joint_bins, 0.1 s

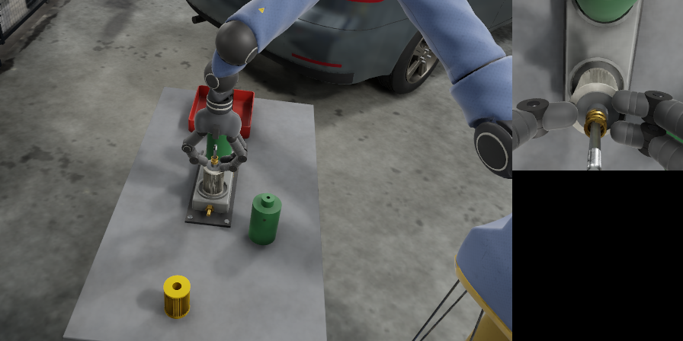R joints -17 124 -2 114 -57 20 -29, 579 -627 133, 1 0 -100, -90 43 -1, 29, tips 0 -29 159, 15 22 160, -15 23 160. Torso joints 596. Base. Camera 926 240 928, -36 -67 -65, -91 39 10

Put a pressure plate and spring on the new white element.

128 128 128 128 128 128 128 55 128 127 128 128 129 128 128 129 128 128 128 128 128
